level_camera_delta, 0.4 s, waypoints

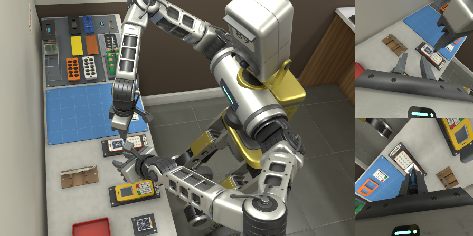R -69 893 620, 0 100 -1, -20 -1 -98, 16. L -65 868 500, -58 64 50, 66 0 76, 34. Base. Camera 1006, 10 78 61, 99 -12 0

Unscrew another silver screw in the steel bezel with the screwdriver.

R502499501500608500485 L500500500 B500500500
